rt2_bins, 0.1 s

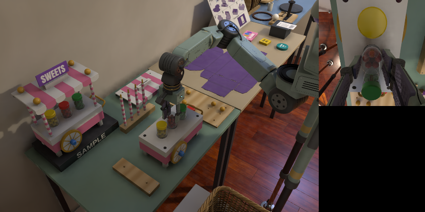R 609 241 170, 0 0 -100, 98 -17 0, 40. Base. Camera 237 963 936, 38 -65 -66, -87 -49 -3

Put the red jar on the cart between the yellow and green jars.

0 128 128 126 128 128 128 190 128 128 128
